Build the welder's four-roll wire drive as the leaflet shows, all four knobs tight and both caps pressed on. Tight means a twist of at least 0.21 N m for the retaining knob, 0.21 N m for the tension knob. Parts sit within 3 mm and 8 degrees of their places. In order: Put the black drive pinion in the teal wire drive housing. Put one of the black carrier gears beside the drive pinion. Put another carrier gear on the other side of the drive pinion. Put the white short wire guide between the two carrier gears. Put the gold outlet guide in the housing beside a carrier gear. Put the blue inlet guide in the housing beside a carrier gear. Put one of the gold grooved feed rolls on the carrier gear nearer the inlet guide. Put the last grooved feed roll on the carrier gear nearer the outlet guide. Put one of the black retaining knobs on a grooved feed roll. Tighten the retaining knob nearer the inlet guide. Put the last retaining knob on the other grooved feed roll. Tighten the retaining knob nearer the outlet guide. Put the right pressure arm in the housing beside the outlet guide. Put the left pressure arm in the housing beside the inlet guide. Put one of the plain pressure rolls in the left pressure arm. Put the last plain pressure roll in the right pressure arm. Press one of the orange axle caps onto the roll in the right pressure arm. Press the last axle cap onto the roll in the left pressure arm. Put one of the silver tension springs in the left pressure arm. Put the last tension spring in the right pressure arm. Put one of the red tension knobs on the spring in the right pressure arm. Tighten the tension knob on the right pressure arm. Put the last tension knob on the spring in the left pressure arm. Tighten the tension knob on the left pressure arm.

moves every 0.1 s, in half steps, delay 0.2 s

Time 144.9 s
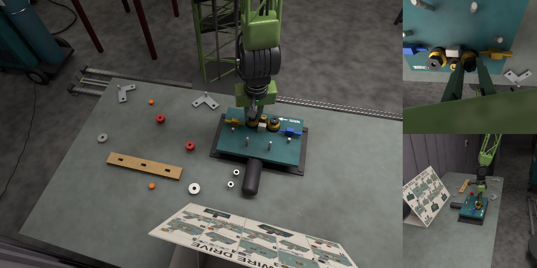C558 R524681375500600499401500511027e522511421

R502500502500580498500
R502500502500580498500
R502500502500578498500
R502500502500578498500
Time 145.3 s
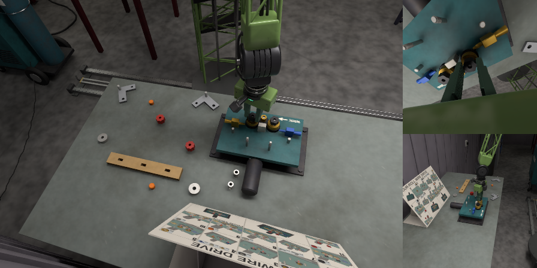C558 R524681375499600500425500567027e522511421

R502500502500580498500
R502500502500580498500
R502500502500578498500
R502500502500578500500
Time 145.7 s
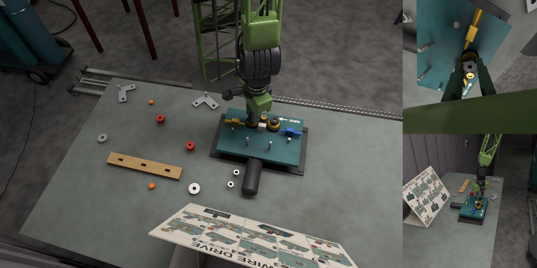C558 R524681375500600500477500597027e522511421

R502500502500580500500
R502500502500580500500
R502500502500578500500
R502500500500578500500
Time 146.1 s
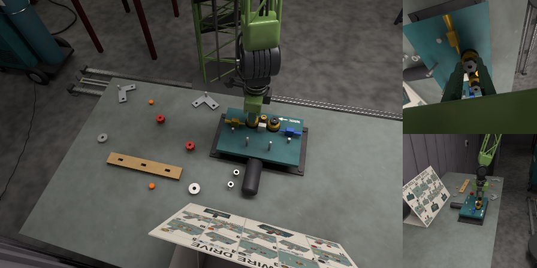C558 R524681375500600500538500593027e522511421

R502500500500580500500
R502500500500580500500
R502500500500578500500
R502500500500568500500
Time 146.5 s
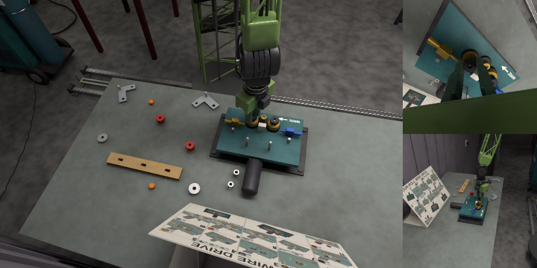C558 R524681376500600500584500554027e522511421

R500500500500538500500
R500500500500512500500
hold
hold
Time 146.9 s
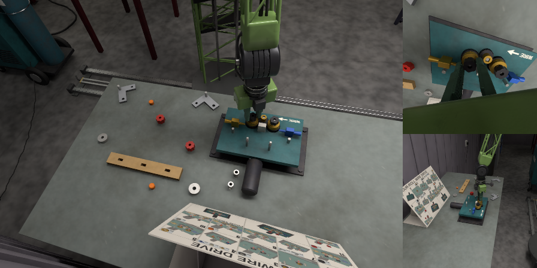C558 R524681376500600500597500524027e522511421

R502500500500498500510
R502500500500494500507
R500500500500482500500
R500500500500466500500
R500500500500444500500
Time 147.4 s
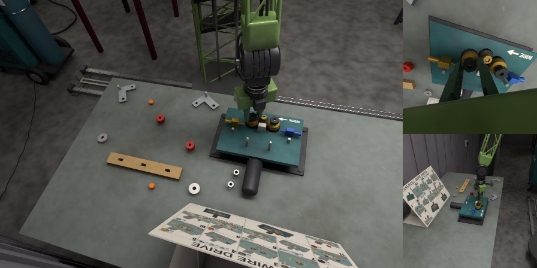C558 R525681376500600500596500528034e522511421

R500500500500428500500
R500500500500422500500
R500500500500420500500
R500500500500420500500
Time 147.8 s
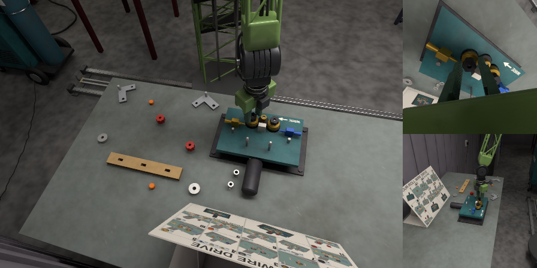C558 R525681376500600500573500568034e522511421

R500500500500420500500
R500500500500420500500
R500500500500420500500
R500500500500420500500
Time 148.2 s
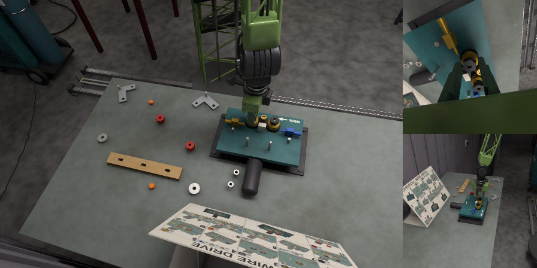C558 R525681376500600500520500598034e522511421

R500500500500420500500
R500500500500422498500
R500500500500422498500
R498500500500420500500
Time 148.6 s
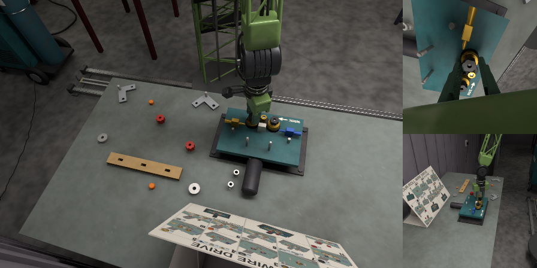C558 R525681376500600500459500591034e522511421

R500500500500420500500
R500500500500420500500
R500500500500420500500
R500500500500420500500
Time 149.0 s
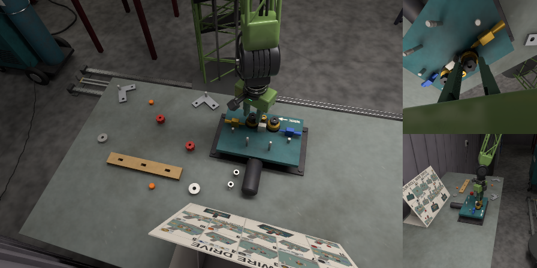C558 R525681376500600500414500551034e522511421

R500500500500420500500
R500500500500428500500
R500500500500458500500
hold
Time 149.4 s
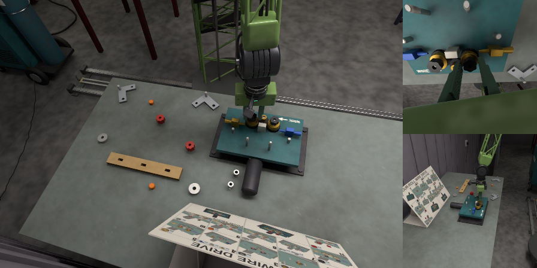C558 R524681376500600500400500491034e522511421

hold
R500500500500500500481
R500500500500502500500
R500500500500504500500
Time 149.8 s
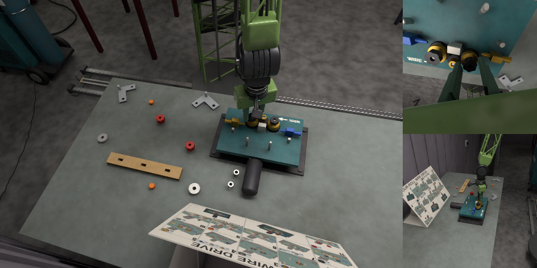C558 R524681376500600500402500480034e522511421

R500500500500510500500
R500500500500522500500
R500500500500546500500
R500500500500568500500
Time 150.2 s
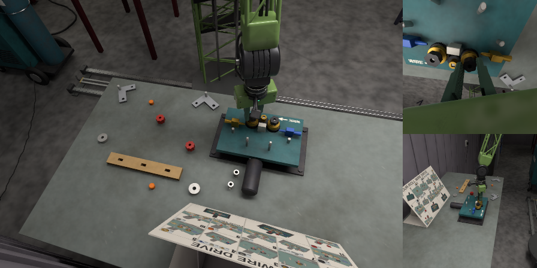C558 R524681376500600500401500489027e522511421

R500500500500576500500
R500500500500578500500
R500500500500578500500
R500500500500578500500
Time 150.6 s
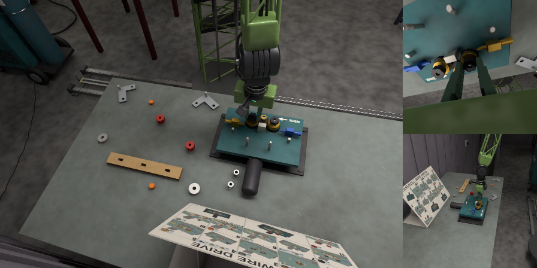C558 R525681376500600500410500544027e522511421

R500500500500578500500
R500500500500578500500
R500500500500578500500
R500500500500578500500
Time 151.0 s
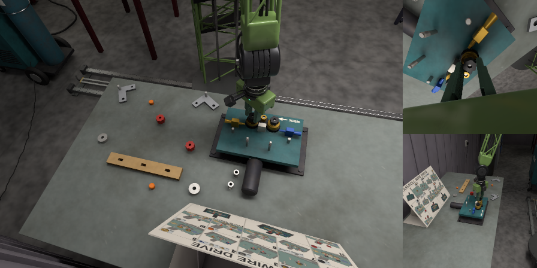C558 R525681375500600500451500587027e522511421

R500500502500578500500
R500500502500580500500
R500500502500580500500
R498500502500580500500
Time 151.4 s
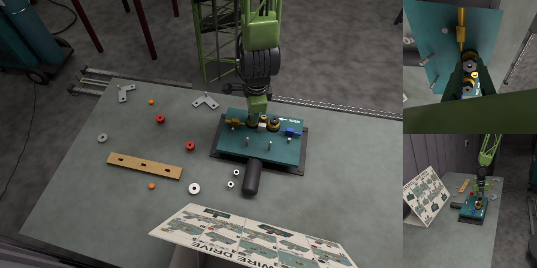C558 R525681375500600499509501600027e522511421

R500500502502582500500
R500500502502576500500
R500500502500548500500
R500500502500518500500
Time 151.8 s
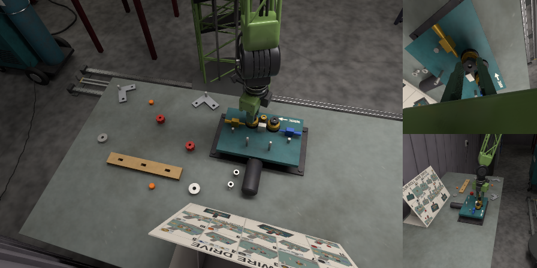C558 R524681375500600500562500579027e522511421

hold
hold
R500500500500502500510
hold
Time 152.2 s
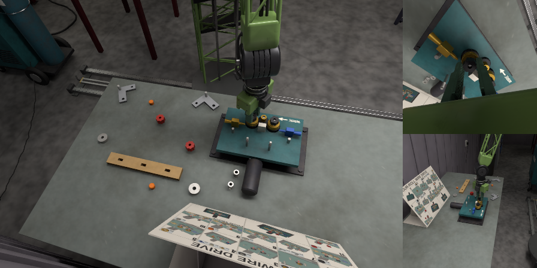C558 R524681375500600500568500574026e522511421

hold
hold
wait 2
R500486500
R498472500500494500500
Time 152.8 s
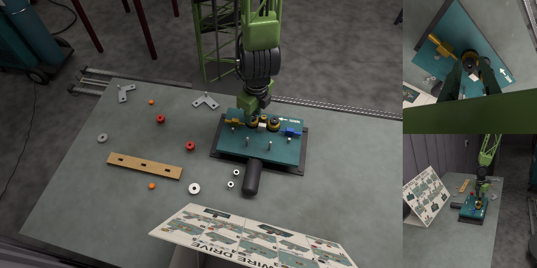C558 R524681375500600500568500573037e522511421

R485472492500468500500
R471482480500440500500
R467492475500428500500
R471496480500426500500
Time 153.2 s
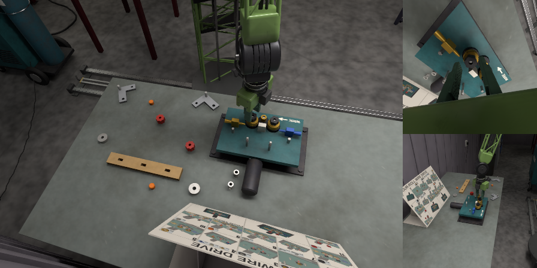C558 R522676374500600500555500584037e519508423

R474498482500426500500
R476500483500426500500
R478500485500428500500
R476500485500428500500
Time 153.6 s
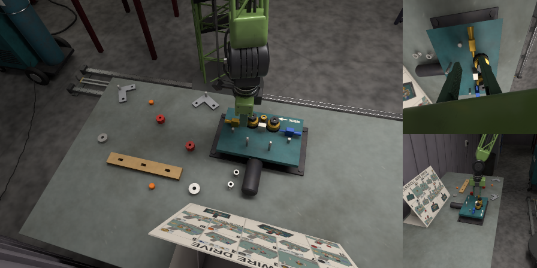C558 R516675369500600500500500600037e515509422

R476500483500426500500
R476502483500426500500
R474504482500426500500
R471504480500426500500
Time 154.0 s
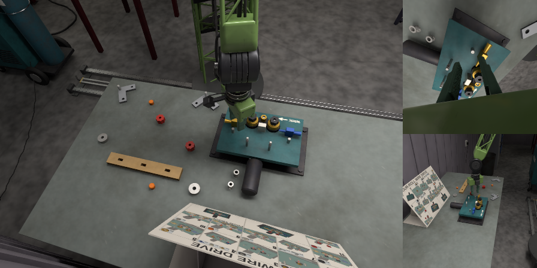C558 R510675366500600500446500584037e511511421

R471504480500434500500
R478508485500452500500
R486508488500470500500
R493506495500486500500
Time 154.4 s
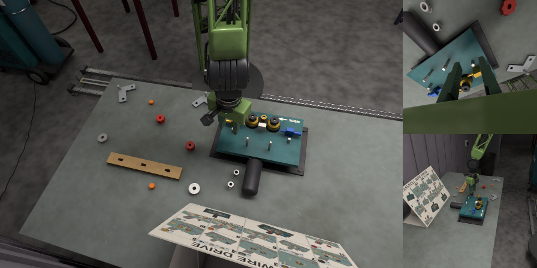C558 R504676362500600500411500546037e507513419

hold
hold
hold
B500501499
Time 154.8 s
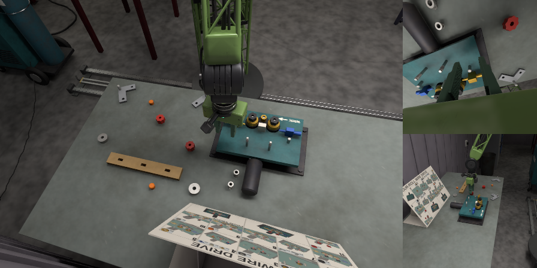C558 R503677361500600500407500537037e506514419

B501503493
B504507485
B506512475
B508516465
R500498500 B510521457
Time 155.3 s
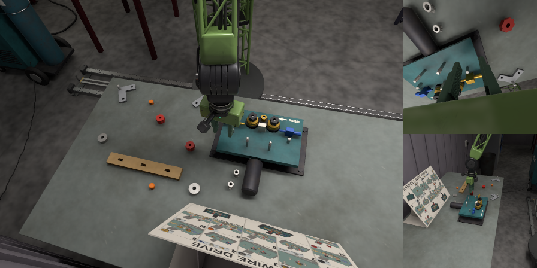C558 R498677360500600500409500540037e502514418

B511526449
B512530442
B512534436
B511537431
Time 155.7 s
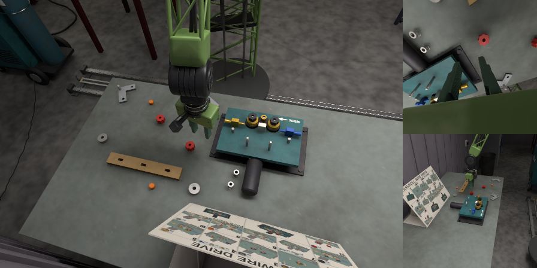C558 R479677361500600500415500553037e490514419

B509540427
B507543424
B506545422
R500500500500500502500 B503545422
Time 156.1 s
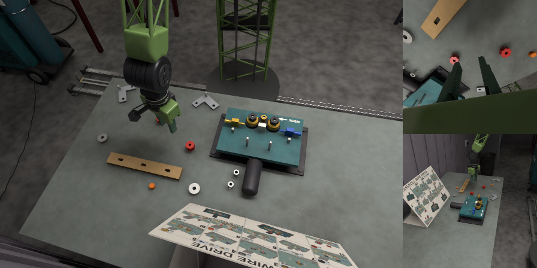C558 R451677372501600500429500570037e474514426

B499545423
B497543424
B495541427
B493538431
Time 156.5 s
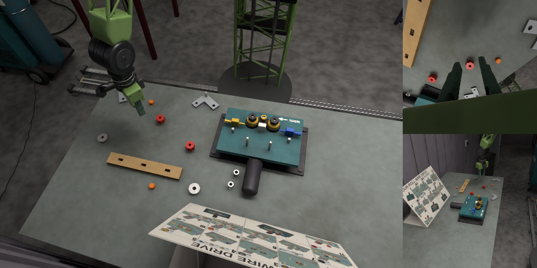C558 R426677394500600500448500585037e462514441

B492534437
B491529443
B491525450
B492521458
